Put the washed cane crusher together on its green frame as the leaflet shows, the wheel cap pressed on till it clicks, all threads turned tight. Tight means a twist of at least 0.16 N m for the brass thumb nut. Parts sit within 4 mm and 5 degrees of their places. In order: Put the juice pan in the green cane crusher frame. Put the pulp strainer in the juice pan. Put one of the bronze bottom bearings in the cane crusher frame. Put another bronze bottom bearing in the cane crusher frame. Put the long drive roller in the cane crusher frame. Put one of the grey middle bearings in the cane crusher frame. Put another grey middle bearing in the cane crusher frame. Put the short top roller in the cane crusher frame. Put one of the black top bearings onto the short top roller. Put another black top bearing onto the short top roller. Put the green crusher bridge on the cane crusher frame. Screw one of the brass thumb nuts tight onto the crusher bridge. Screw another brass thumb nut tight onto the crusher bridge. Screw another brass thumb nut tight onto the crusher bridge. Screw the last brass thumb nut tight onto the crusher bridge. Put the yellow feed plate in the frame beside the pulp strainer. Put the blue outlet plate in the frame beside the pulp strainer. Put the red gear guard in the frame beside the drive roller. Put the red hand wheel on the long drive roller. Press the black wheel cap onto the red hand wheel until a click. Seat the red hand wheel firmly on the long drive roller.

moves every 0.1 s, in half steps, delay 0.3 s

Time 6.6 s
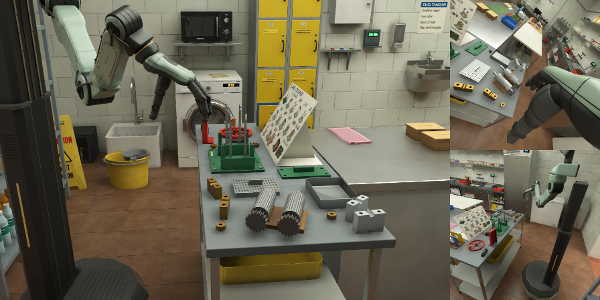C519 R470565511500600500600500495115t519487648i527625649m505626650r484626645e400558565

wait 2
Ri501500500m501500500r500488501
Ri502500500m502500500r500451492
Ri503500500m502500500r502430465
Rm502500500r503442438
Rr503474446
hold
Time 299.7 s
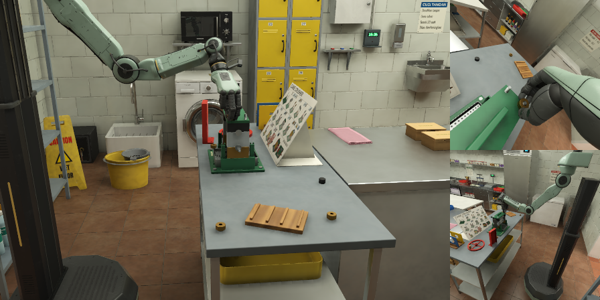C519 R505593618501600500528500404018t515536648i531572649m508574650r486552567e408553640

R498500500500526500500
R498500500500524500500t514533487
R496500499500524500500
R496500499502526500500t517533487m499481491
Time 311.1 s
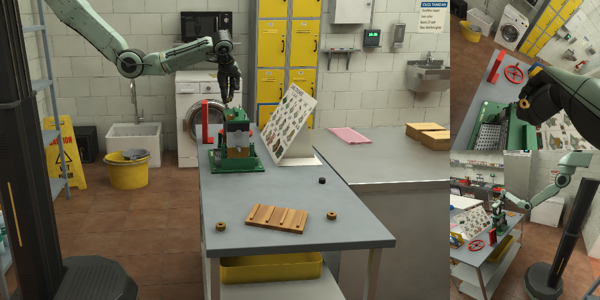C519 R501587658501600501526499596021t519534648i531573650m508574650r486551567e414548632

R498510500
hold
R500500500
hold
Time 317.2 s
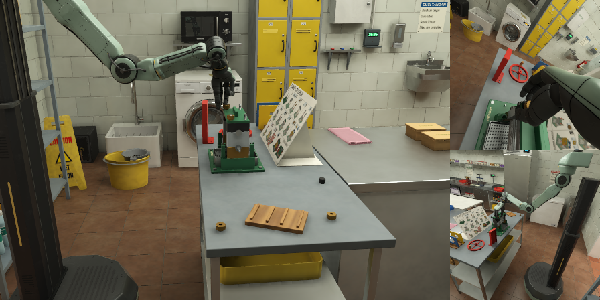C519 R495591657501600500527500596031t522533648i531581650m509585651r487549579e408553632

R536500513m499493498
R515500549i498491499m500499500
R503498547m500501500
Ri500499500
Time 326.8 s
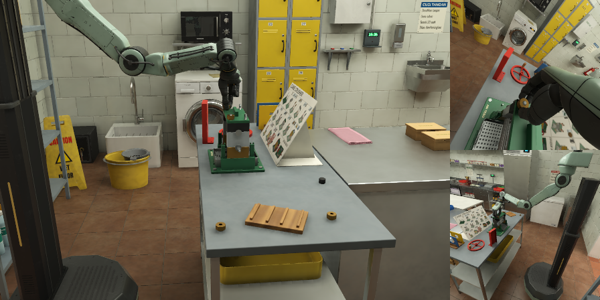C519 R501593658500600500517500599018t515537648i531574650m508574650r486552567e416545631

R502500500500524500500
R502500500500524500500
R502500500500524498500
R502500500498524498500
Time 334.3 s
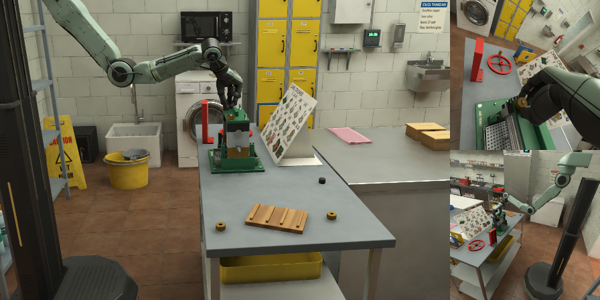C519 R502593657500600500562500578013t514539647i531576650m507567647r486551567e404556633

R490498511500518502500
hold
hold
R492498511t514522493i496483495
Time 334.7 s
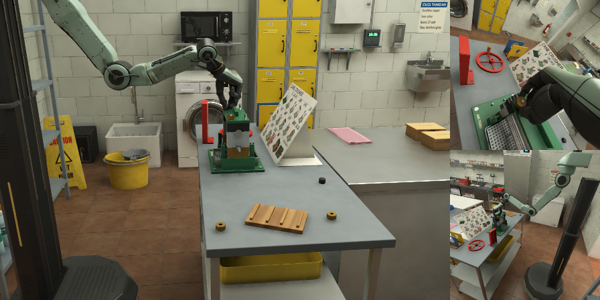C519 R502593656500600500576500566011t514540647i532576650m508564646r486551567e399559635

R492496511t506508499i499494499m500499500
R492494511t500499500i500501500m500501500
R492492511
R492482511t502499500m500501500
R492468511t502500500i500501500m500501500
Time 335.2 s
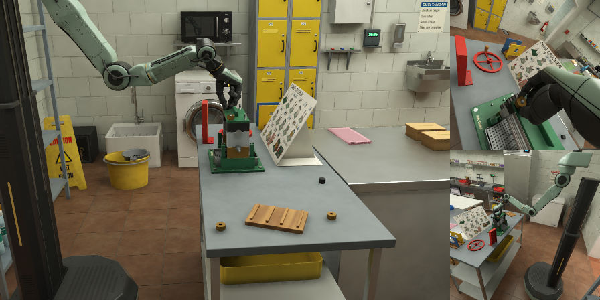C519 R502593656500600500576500565011t513540647i531577650m508565646r486551567e399559635

R493446509t502499500i500503500m500502499
R490434501t502494500i500507500m501509500r500499504
R479440467498498502500t504490501i499509500m501515502r500498506
R463460434495498503500t504488501i499511500m500517503r500499506
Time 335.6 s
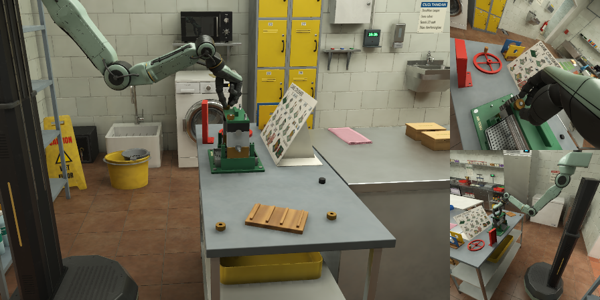C519 R502588658500600500576500565016t514538647i532578650m507568647r486551567e401558635

R454488416495496503500t503490501m500512502r500499507
R448514412495496505500i500503500m500507501r500499506
R448538416495496505500r500499505
R450552424495494505500t501499500i500498500
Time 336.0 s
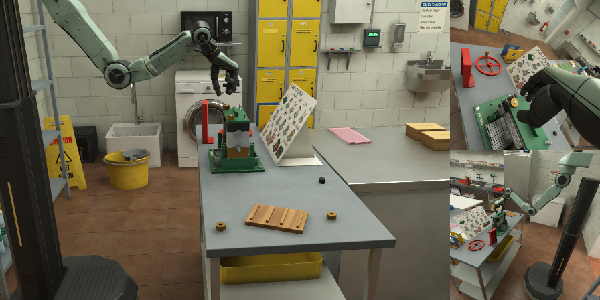C519 R497577651500600498576501565038t517528648i531588650m508582649r487550573e401558633

R456566429495494507500m500501500
R461570432495496507500
R466566441495498505500
R472556454495498503500
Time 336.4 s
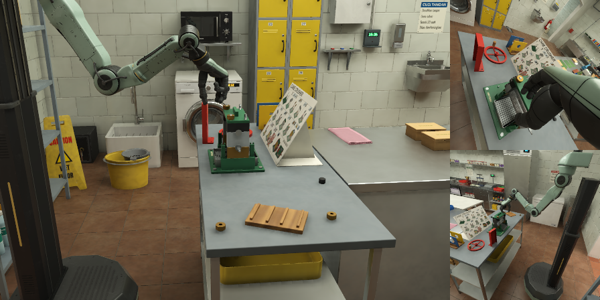C519 R485585631497600495573505568048t519523648i531590650m508589650r487548579e391564625

R477546466
R483534475498498500500
R490524484
R494514489498500502500
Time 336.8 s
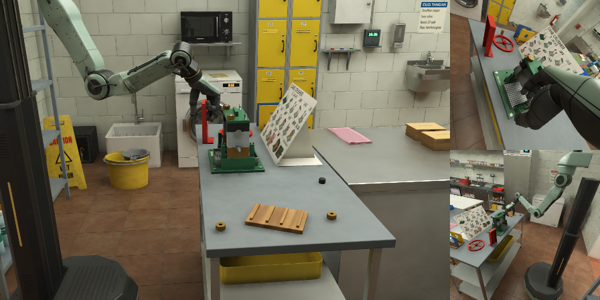C519 R478599618494600492572510569048t519523648i531590650m508590650r487548579e384567622

R497506493
hold
hold
hold
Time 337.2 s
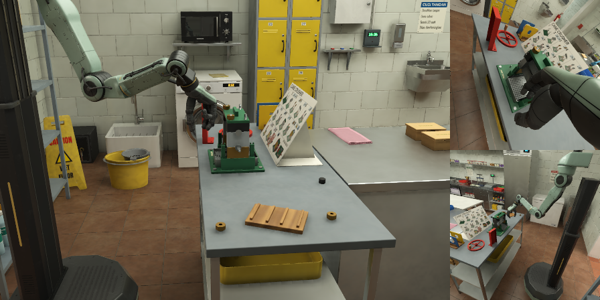C519 R475604615494599491571511569048t519523648i531590650m508590650r487548579e383567622

B500500498
B498500491
B496500482
B494500473
B493500464
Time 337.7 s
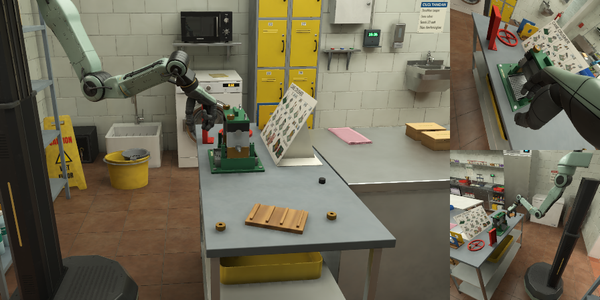C519 R475604615494599491571511569048t519523648i531590650m508590650r487548579e383567622

R498500498 B491500456
B490501449
R500500498 B488501444
B487501440
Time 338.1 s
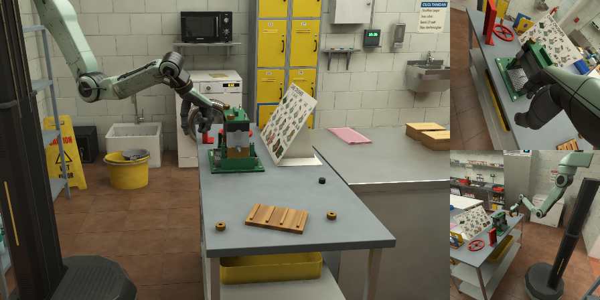C519 R470604600493599492577511562048t519523648i531590650m508590650r487548579e378567615

B487501437
B487501435
B487501436
R500500500 B487501438
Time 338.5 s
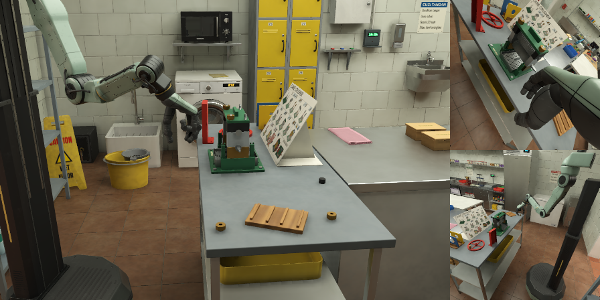C519 R459604578491599493586511550048t519523648i531590650m508590650r487548579e371567608

B487501440
B488501444
B489501450
R501500502 B491500457
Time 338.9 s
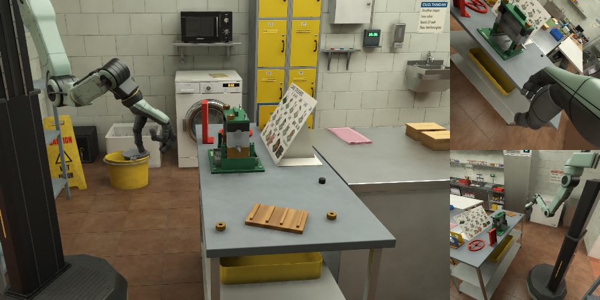C519 R439604553490599495594511532048t519523648i531590650m508590650r487548579e359567599

B493500464
R504500503 B494500471
B496500480
B498500490
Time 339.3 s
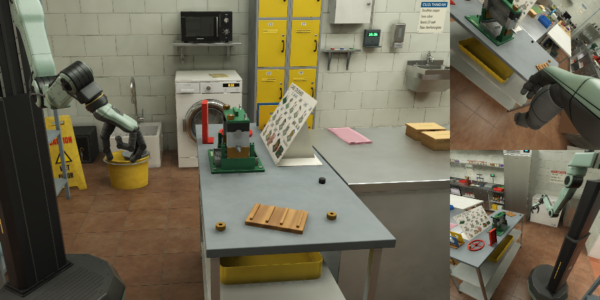C519 R420604536490599496598511517048t519523648i531590650m508590650r487548579e348567594

R503500501 B502500497
B510500500
B520500501
B529500500
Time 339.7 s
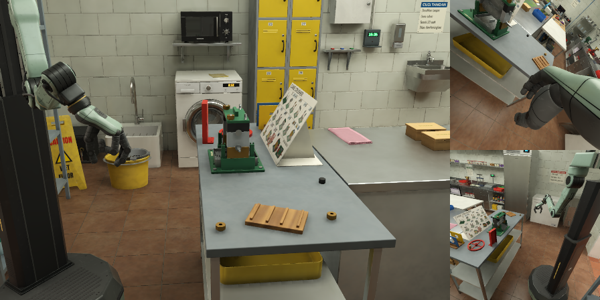C519 R412604530490599497599511511048t519523648i531590650m508590650r487548579e344567593

B537500499
B545500499
B551500499
B555500500
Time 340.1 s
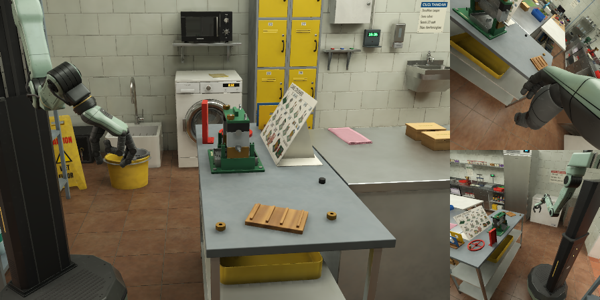C519 R419604526490599497599511511048t519523648i531590650m508590650r487548579e350567588

B558500500
B560500500
B560500500
B558500500
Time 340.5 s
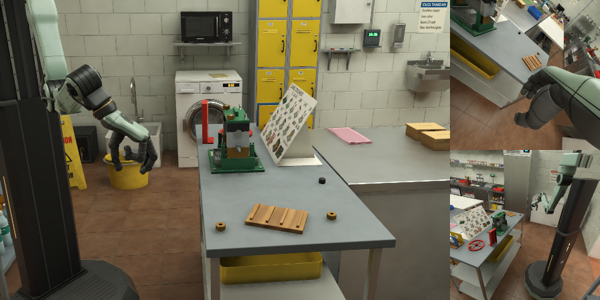C519 R439604512489599497599511511048t519523648i531590650m508590650r487548579e374567573

B554500499
B549500499
B543500500
R497498502 B535500500
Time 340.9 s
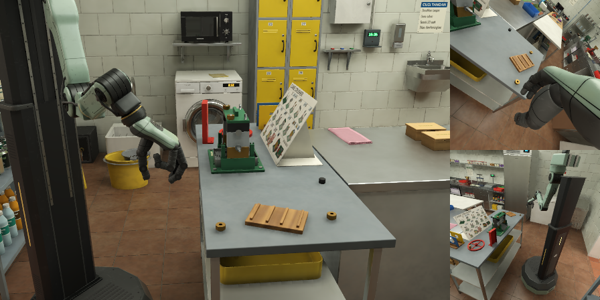C519 R459604499489599497599511511048t519523648i531590650m508590650r487548579e390567562

B526500500
B517500500
hold
B502500505
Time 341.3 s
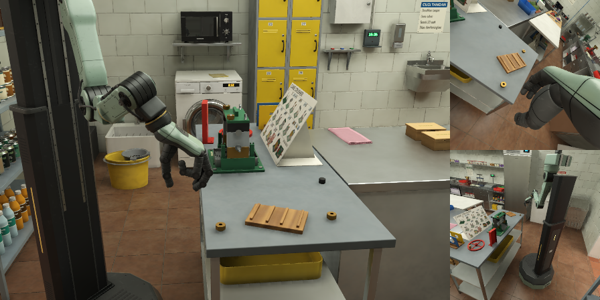C519 R476604487489599497599511511048t519523648i531590650m508590650r487548579e408567550

B502500513
B504500522
R504502500 B506500531
R505502502 B508500539
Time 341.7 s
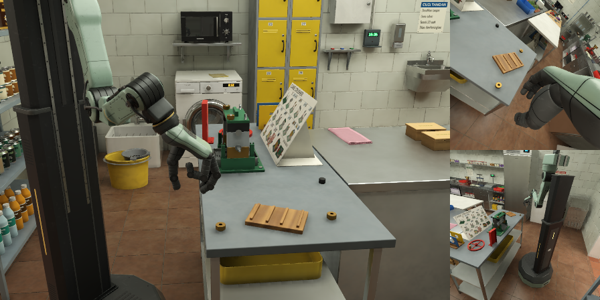C519 R479604487489599497599511511048t519523648i531590650m508590650r487548579e410567549

B509500546
B511501552
R501498502 B512501558
B512501561
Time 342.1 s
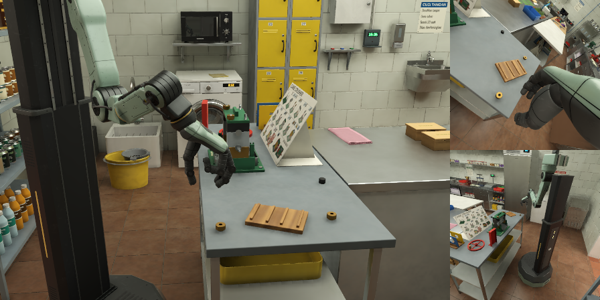C519 R492604497490599496597511521048t519523648i531590650m508590650r487548579e418567552

R502502499500498500500 B513501563
B514501564
B513501564
B513501563
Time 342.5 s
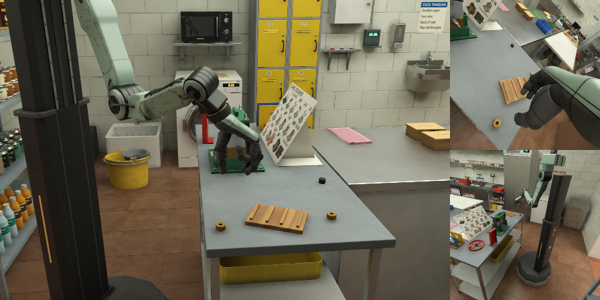C519 R510604515491599494593511536048t519523648i531590650m508590650r487548579e427567557

B513501560
B512501556
B510501551
B509501544
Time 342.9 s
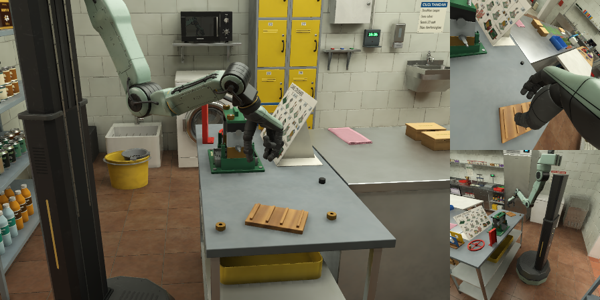C519 R530604545492599492582511556048t519523648i531590650m508590650r487548579e441567569

B507501536
B506501528
B504500520
R500500498 B502500511
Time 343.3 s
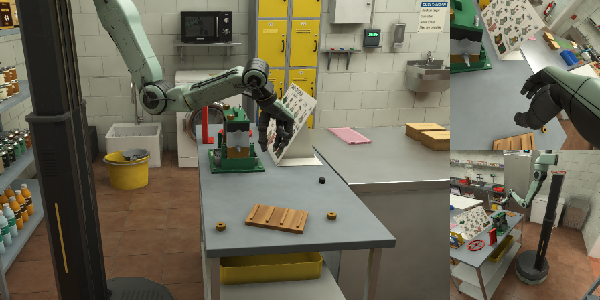C519 R539604567493599491573511568048t519523648i531590650m508590650r487548579e448567577

R499500496500502500500
hold
hold
hold
